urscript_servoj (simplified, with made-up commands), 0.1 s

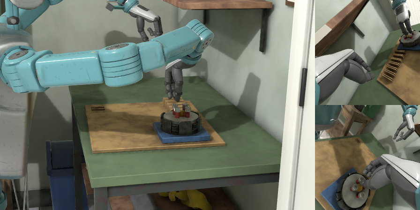R joints 126 58 -100 84 131 -79 -62, 553 -283 131, -1 -1 -100, 7 100 -1, 18, tips 15 30 125, 24 63 125, 6 64 125. L joints 145 26 -111 89 -72 44 -158, 623 25 235, 13 -12 -98, -73 66 -17, 1, tips 16 -35 124, 16 -59 125, 7 -43 74. Torso joints 140. Base. Camera -154 -1614 561, 42 86 -29, 90 -44 1
right: servoj([2.1965, 1.0106, -1.7448, 1.4627, 2.2918, -1.3797, -1.0738])
right: rq_move(208)
right: set_thumb([0.015, 0.030, 0.125])
right: set_index([0.024, 0.063, 0.125])
right: set_middle([0.006, 0.064, 0.125])
left: servoj([2.5244, 0.4488, -1.9286, 1.5495, -1.2630, 0.7647, -2.7663])
left: rq_move(253)
left: set_thumb([0.016, -0.035, 0.124])
left: set_index([0.016, -0.059, 0.125])
left: set_middle([0.007, -0.043, 0.074])
set_torso([0.140])
set_base([0.000, 0.000, 0.0000])

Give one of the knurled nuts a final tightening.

right: servoj([2.2099, 1.0868, -1.7364, 1.5078, 2.2761, -1.3494, -1.0200])
right: rq_move(150)
right: set_thumb([0.015, 0.017, 0.125])
right: set_index([0.024, 0.076, 0.125])
right: set_middle([0.006, 0.076, 0.125])
left: rq_move(251)
left: set_thumb([0.016, -0.034, 0.124])
set_base([0.000, 0.000, 0.0001])
